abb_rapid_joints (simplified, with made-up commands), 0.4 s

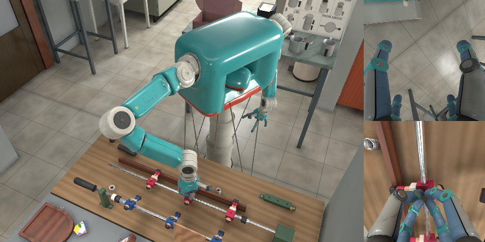R joints 38 90 -80 127 -114 52 -15, 258 -404 895, -2 5 -100, -37 -93 -4, 6, tips 0 -10 122, 10 0 123, 0 10 122, -10 0 123. L joints -27 35 -44 77 -155 50 -116, -70 358 587, -33 0 -94, -75 -61 27, 126, tips 0 73 123, 73 0 123, 0 -73 123, -73 0 123. Torso joints 568. Base. Camera 841 -854 2032, -58 42 -70, 60 80 -1
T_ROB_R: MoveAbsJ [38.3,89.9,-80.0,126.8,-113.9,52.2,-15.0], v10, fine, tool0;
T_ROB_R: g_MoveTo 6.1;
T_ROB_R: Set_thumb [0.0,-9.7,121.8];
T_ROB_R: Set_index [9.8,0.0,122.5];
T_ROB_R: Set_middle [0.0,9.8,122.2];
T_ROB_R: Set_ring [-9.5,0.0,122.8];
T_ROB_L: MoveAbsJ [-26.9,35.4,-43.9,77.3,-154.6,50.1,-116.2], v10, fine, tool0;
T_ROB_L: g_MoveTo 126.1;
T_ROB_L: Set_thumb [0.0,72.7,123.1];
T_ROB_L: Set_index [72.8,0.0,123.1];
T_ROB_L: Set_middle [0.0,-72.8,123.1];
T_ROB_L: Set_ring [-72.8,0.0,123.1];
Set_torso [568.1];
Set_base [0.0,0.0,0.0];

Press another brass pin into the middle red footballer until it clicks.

T_ROB_R: MoveAbsJ [36.9,88.2,-80.6,124.8,-115.6,50.9,-14.9], v30, fine, tool0;
T_ROB_R: g_MoveTo 0.0;
T_ROB_R: Set_thumb [0.0,1.3,115.2];
T_ROB_R: Set_index [-9.3,0.0,111.5];
T_ROB_R: Set_middle [0.0,-7.4,112.1];
T_ROB_R: Set_ring [10.2,0.0,110.7];
T_ROB_L: MoveAbsJ [-27.0,35.4,-43.9,77.7,-154.7,50.4,-116.0], v10, fine, tool0;
